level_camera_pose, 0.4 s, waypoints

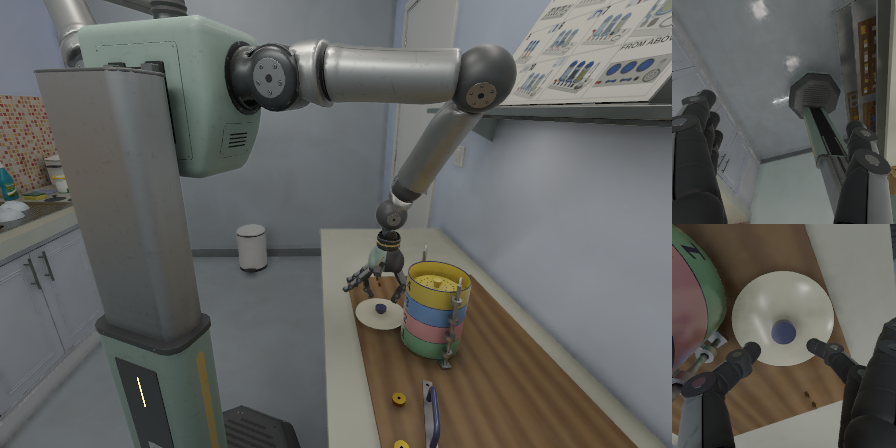R 136 471 716, -2 100 1, -94 -3 33, 47, tips 0 -33 145, 23 98 133, 0 31 147, -23 101 130. L -543 -4 1180, 0 100 0, 94 0 -34, 126, tips 0 76 145, 23 -74 147, 0 -74 147, -23 -74 147. Base. Camera 1367, 1 35 94, 100 -2 0
R534618429498600501406497533047t500500500i500500500m500500500r500500500 L364499545500600500594500466126t500500500i500500500m500500500r500500500 B500500500

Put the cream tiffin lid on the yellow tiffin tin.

R534627429498600501406497533047i500505495r500502499
